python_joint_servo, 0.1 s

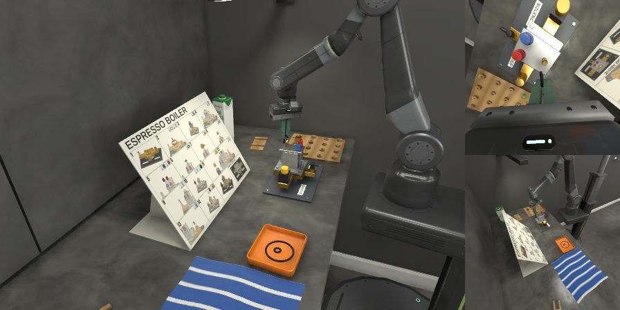R joints -2 30 95 0 54 -132, 502 -47 161, 1 0 -100, 71 70 1, 4. Torso joints 480. Base. Camera 83 992 664, 47 -75 -46, -86 -51 -4
arm.servo_j([-0.040, 0.523, 1.661, 0.003, 0.951, -2.312])
arm.gripper.move(0.004)
torso.move(0.480)
base.move(0.000, 0.000, 0.000)

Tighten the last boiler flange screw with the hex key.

arm.servo_j([-0.038, 0.525, 1.659, 0.005, 0.953, -2.704])
arm.gripper.move(0.000)
